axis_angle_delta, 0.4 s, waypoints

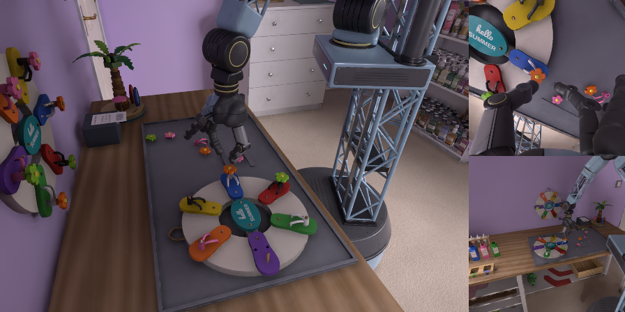R 479 460 110, 1 -1 -100, 78 -63 2, 29, tips 0 -28 176, 30 124 157, 0 24 178, -30 123 158. Camera 417 1153 579, 5 -82 -57, -100 -6 1

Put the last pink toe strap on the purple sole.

position: 6.0 -9.3 -0.2; rotation: -0.04 -0.02 -1.00 23.1; gripper: 2.3; thumb: 0.0 0.4 -0.1; index: 0.0 -0.1 0.0; middle: 0.0 -0.5 -0.1; ring: 0.0 0.0 0.0
